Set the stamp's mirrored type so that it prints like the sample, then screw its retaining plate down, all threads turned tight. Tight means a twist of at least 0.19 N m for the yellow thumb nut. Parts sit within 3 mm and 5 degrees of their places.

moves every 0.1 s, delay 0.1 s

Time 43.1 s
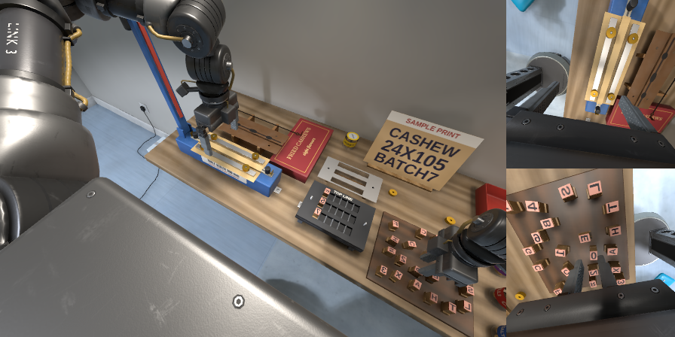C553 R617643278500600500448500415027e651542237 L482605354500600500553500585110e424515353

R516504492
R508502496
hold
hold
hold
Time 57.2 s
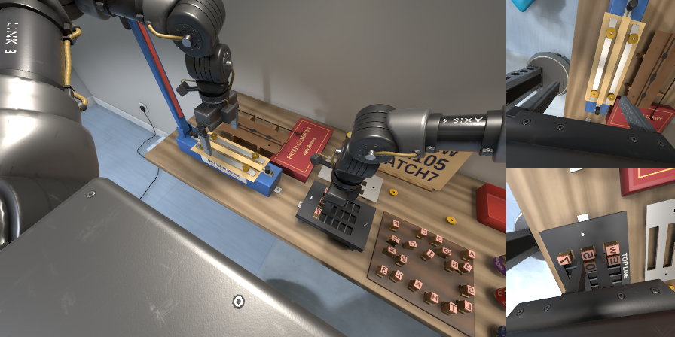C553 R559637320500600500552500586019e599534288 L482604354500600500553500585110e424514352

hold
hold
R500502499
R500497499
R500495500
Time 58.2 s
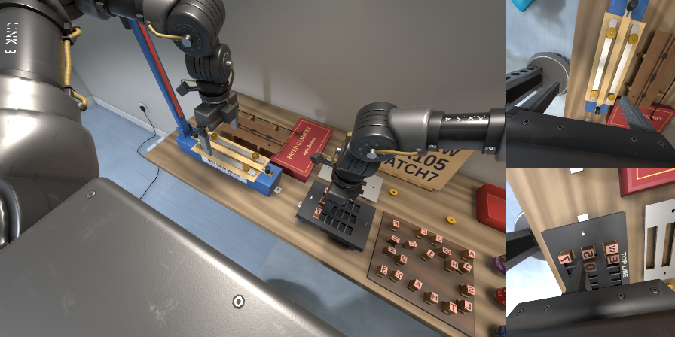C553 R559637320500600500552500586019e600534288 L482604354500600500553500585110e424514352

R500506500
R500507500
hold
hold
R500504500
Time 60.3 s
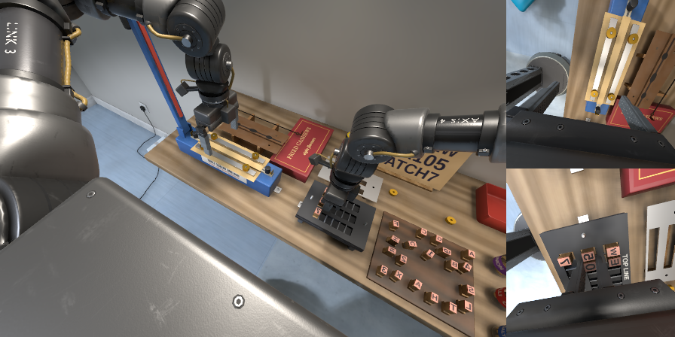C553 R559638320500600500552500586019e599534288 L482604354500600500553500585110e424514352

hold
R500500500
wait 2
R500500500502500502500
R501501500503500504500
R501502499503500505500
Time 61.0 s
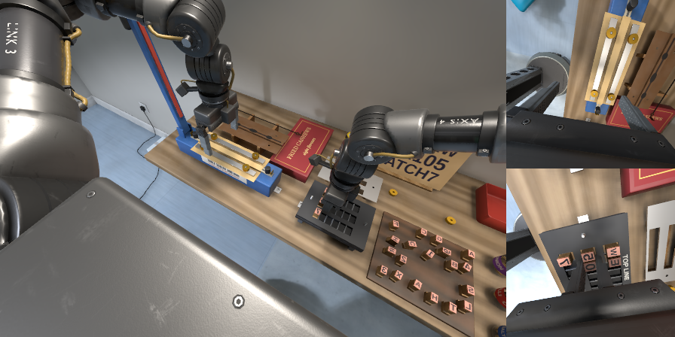C553 R559638320499600501552499586019e602535287 L482604354500600500553500585110e424515352

R501502499502501505500
hold
R500501500501500501500
hold
hold
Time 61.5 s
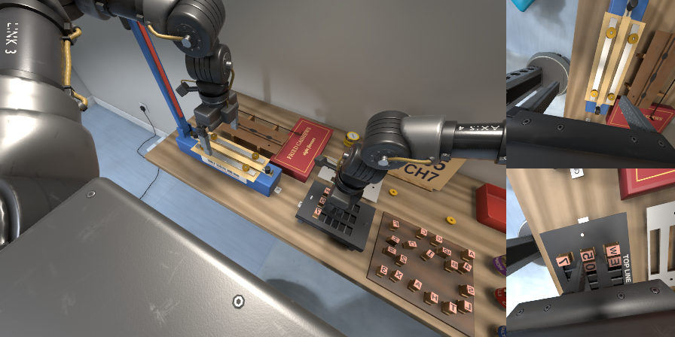C553 R559639320493600505552500585019e605536285 L482604354500600500553500585110e424515352

hold
R500501500500500501510
R500501500500500501508
R500501500500500500500
hold
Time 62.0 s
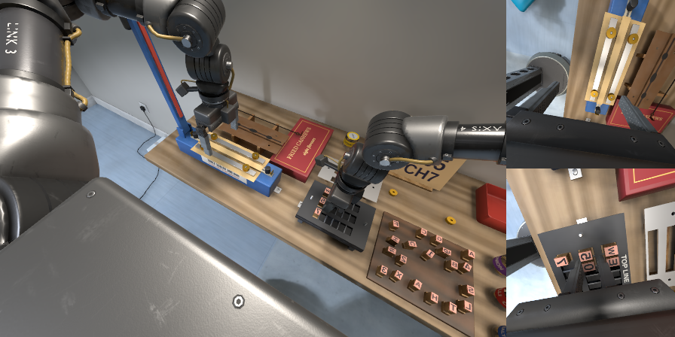C553 R559639321493600505552499585026e605536285 L482604354500600500553500585110e424515352

R498497497
R499490497
R503482495499503499500
R510479490497508497500
R516484484496517497500
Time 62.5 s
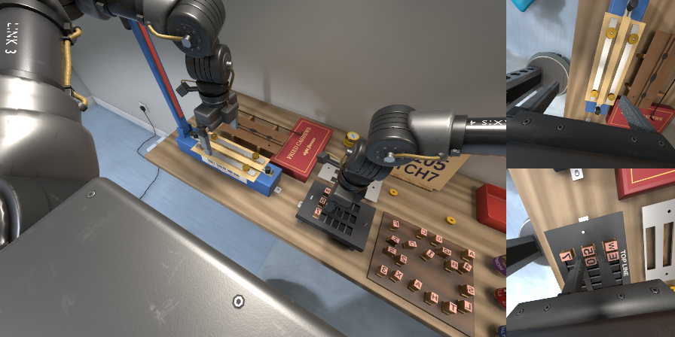C553 R562632318496600503558500581027e607531284 L482604354500600500553500585110e424515352

R521493479497528498500
R523500476498536500500e525501485
R524503475499538501500
R524503475498538500500
R524503475497538498500
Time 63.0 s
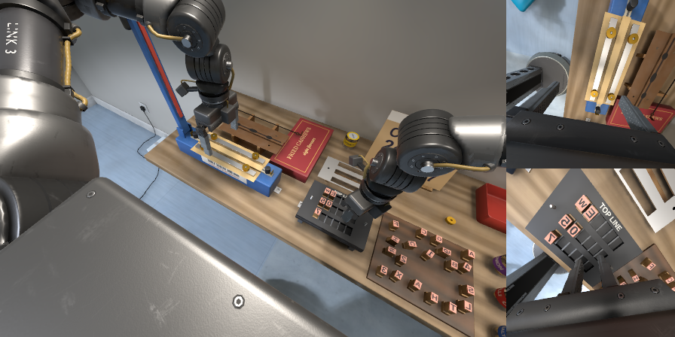C553 R574632305497600501595502530027e619532276 L482604354500600500553500585110e424515352

R523503476498538497500
R523503476499538498500
R523503476499539500500e522503480
R523504476499539500500
R522506476500538500500
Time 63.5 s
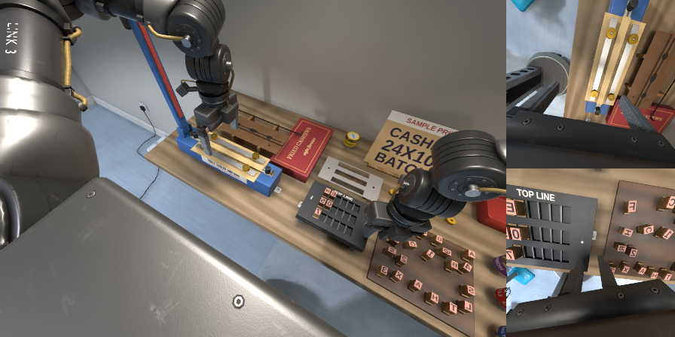C553 R585633294500600500595500468027e630534267 L482604354500600500553500585110e424515352

R522507476500538500500
R522508476500538500500
R523508477500538500500
R523509476500539500500e519505474
R522509476499539500500e518505474
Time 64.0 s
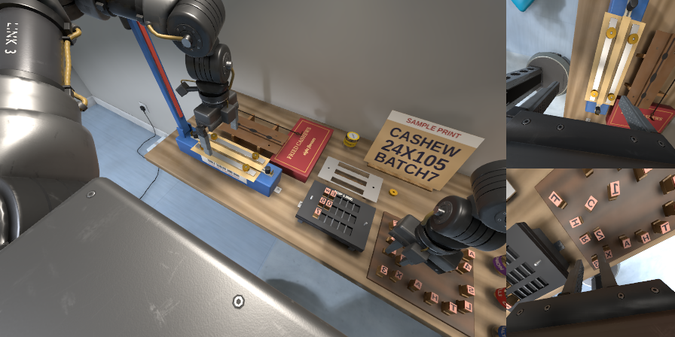C553 R597637282500600501553501415027e642539253 L482604354500600500553500585110e424515352

R522508477499538500500
R522508477500538500500
R523508477500538499500
R522508476500538500500
R520508478500535500500e512504471
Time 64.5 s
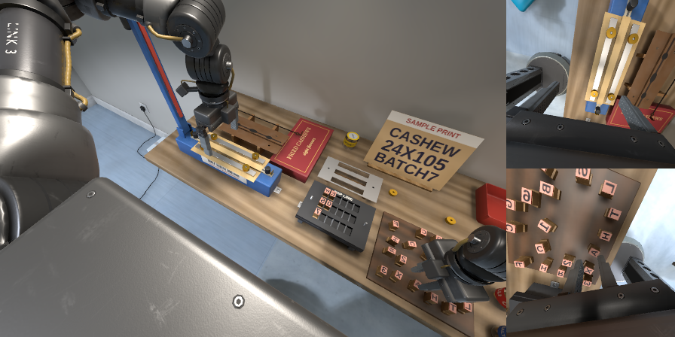C553 R608642270500600500486500401027e650543238 L482604354500600500553500585110e424515352

R518507481500531500500e509503475
R514505486500524500500
R510504490500517500500
R506502494499510500500
hold
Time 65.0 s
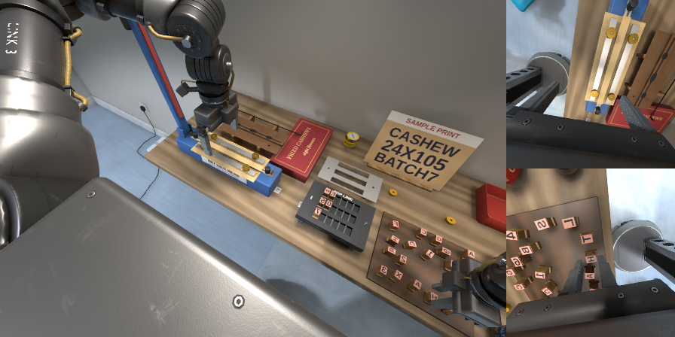C553 R615645263500600500449500414027e654545228 L482604354500600500553500585110e424515352

hold
hold
R500508500
R500516500
R500516500
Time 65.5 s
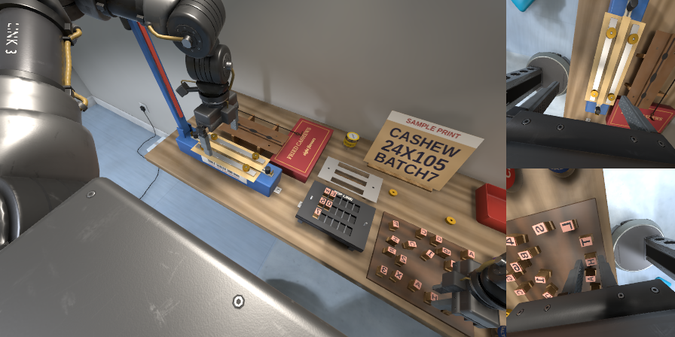C553 R615649263500600499448499414027e654547228 L482604354500600500553500585110e424515352

R500510500
hold
R499501500
hold
R500500500501500500473
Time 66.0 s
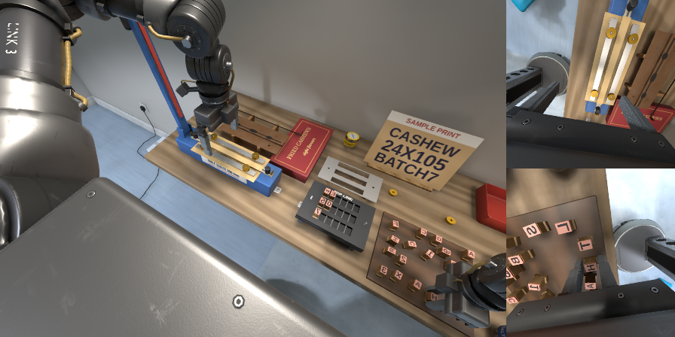C553 R615650263500600500448500414027e654549229 L482604354500600500553500585110e424515352

hold
hold
hold
hold
hold
R500498500
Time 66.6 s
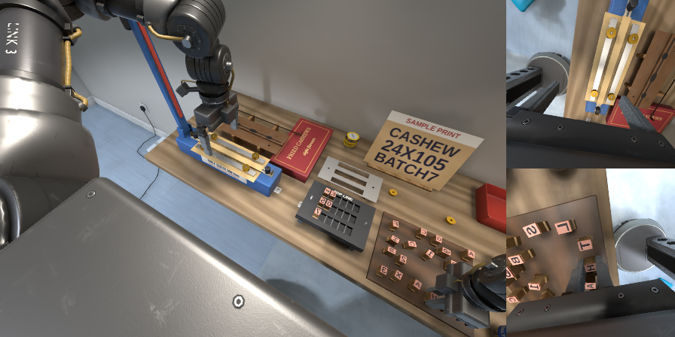C553 R615650263500600500448500414019e654549228 L482604354500600500553500585110e424515352

R500496500
R500490500
R500481500
R498470501
R495460503
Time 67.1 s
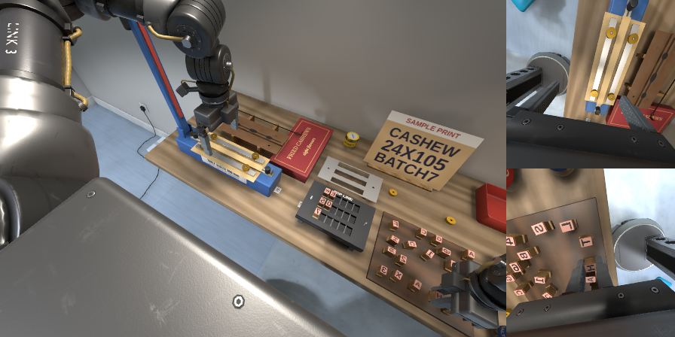C553 R615643263500600501448501414019e654544227 L482604354500600500553500585110e424515352

R487460510e493468513
R474469521
R464482530499500500500
R459492533
R458498534
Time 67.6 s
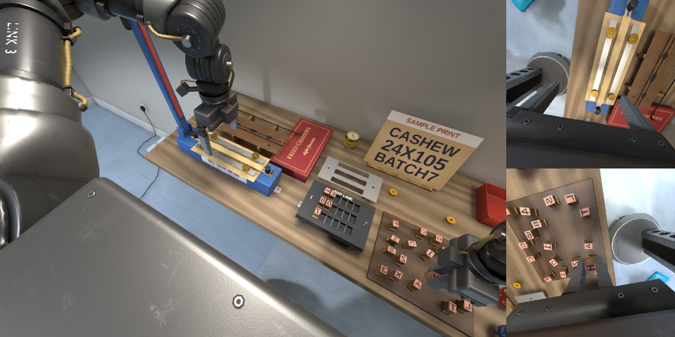C553 R599629276500600500448500414019e646533244 L482604354500600500553500585110e424515352

R458501533e467498552
R458502533
R458501534
R459501534
R458501534
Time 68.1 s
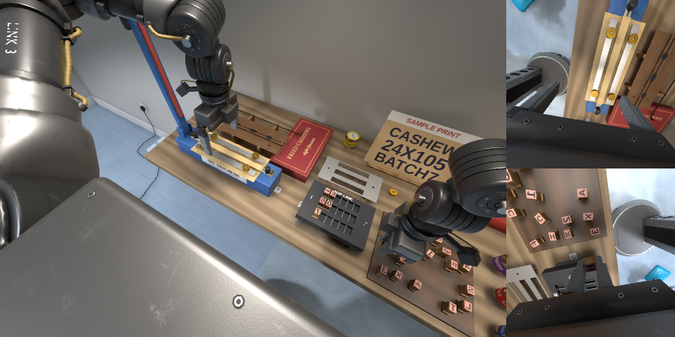C553 R579630292500600500448500414019e628533269 L482604354500600500553500585110e424515352

R458501533e461501534
R459501533e459499531
R462500531e460502527
R467500526e466502521
R475500519e474504515
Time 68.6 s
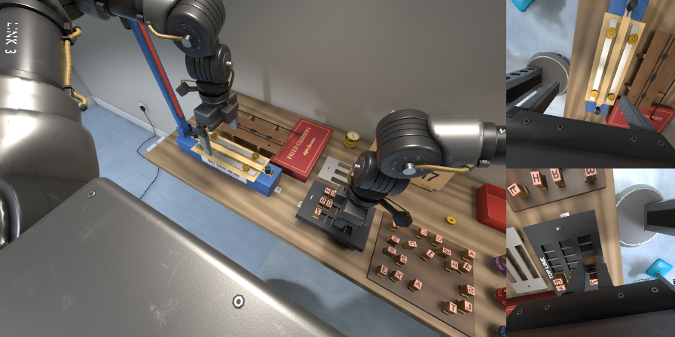C553 R558630309500600500448500414019e608534284 L482604354500600500553500585110e425514352

R484500513e483502509
R492500507
R497500503
hold
hold
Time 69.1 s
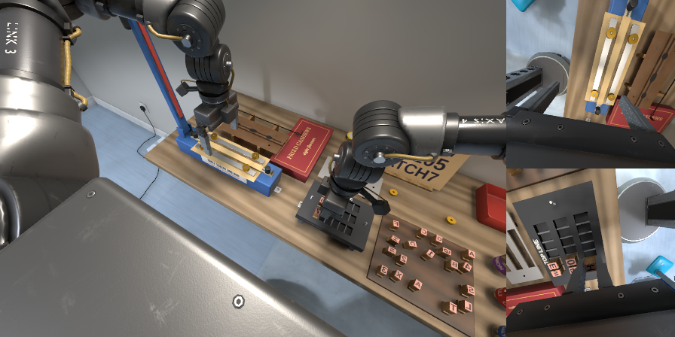C553 R554630312500600500448500414019e603535286 L482604354500600500553500585110e424515352

hold
hold
hold
R501500499
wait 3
R500507500
R500513500500501500500
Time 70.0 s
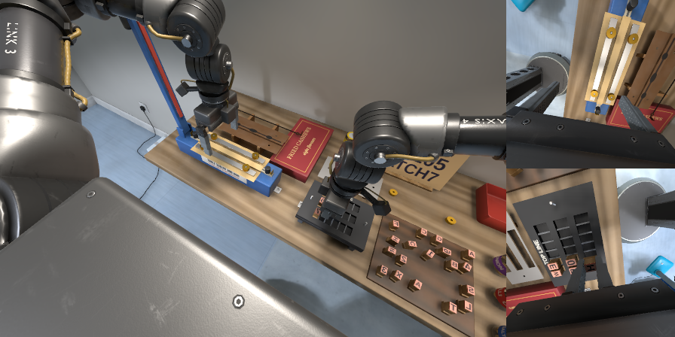C553 R554630311500600500448500414019e603536286 L482604354500600500553500585110e424515352

R500514500
R501511500
R501508500
R500506500
R500505500
